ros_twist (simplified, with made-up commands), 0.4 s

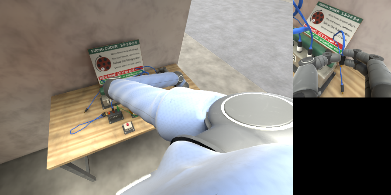R 726 -631 210, 99 11 -12, 15 -93 34, 4, tips 0 -14 157, 15 10 160, -15 16 160. Base. Head -38 50. Camera 118 -54 900, 50 -40 -77, -62 -78 0

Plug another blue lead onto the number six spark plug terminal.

twist: {linear: {x: 0.049, y: 0.102, z: -0.054}, angular: {x: 0.64, y: -0.07, z: 0.13}}
gripper: {position: 0.000}
thumb: {thumb_x: 0.000, thumb_y: 0.000, thumb_z: 0.000}
index: {index_x: 0.000, index_y: 0.000, index_z: 0.000}
middle: {middle_x: 0.000, middle_y: 0.000, middle_z: 0.000}
cmd_vel: {linear: {x: 0.000, y: 0.000}, angular: {z: 0.000}}
head: {pan: 0.00, tilt: 0.00}
